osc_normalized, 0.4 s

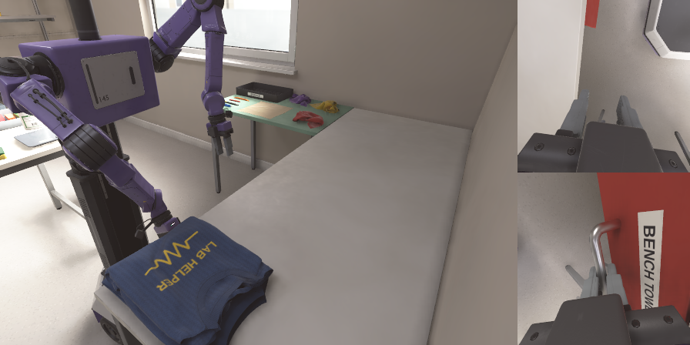R 397 -101 664, 56 -7 -82, 82 -10 57, 13. L 367 235 903, 21 -2 -98, -97 12 -21, 43. Base. Camera 982 -617 1416, -41 76 -50, 88 48 0

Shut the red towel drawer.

[-0.012, 0.006, 0.016, 0.000, 0.000, 0.000, 0.36, 0.000, 0.000, 0.000, 0.000, 0.000, 0.000, 0.07, 0.002, 0.000, 0.001]
